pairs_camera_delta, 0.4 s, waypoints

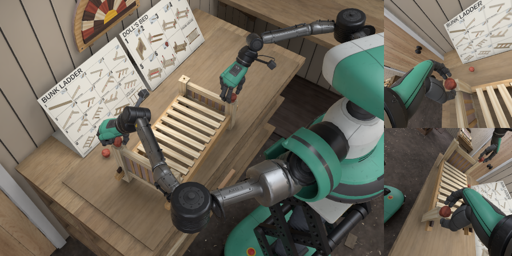R 156 -125 1442, 0 57 82, -72 57 -39, 39, tips 15 19 124, 24 74 126, 6 74 125, -10 41 64, -21 39 59. L -251 40 1251, 1 57 82, 96 22 -16, 39, tips 16 -20 124, 23 -74 125, 6 -74 125, -10 -41 65, -22 -40 58. Base. Camera 1320, 0 -58 -82

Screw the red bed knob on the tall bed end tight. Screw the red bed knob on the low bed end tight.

R: position x=+0 y=+1 z=-1 rotation rx=-0.3 ry=-27.1 rz=-38.4 grip=-1 thumb thumb_x=+0 thumb_y=+0 thumb_z=+0 index index_x=+0 index_y=+0 index_z=+0 middle middle_x=+0 middle_y=+0 middle_z=+0 ring ring_x=+0 ring_y=+0 ring_z=+2 little little_x=+0 little_y=+0 little_z=+0 | L: position x=-1 y=+1 z=-1 rotation rx=-0.8 ry=-27.2 rz=-38.8 grip=-1 thumb thumb_x=+0 thumb_y=+0 thumb_z=+0 index index_x=+0 index_y=+0 index_z=+0 middle middle_x=+0 middle_y=+0 middle_z=+0 ring ring_x=+0 ring_y=+0 ring_z=+1 little little_x=+1 little_y=+1 little_z=+2 | base forward=+0 left=+0 turn_left=+0.0
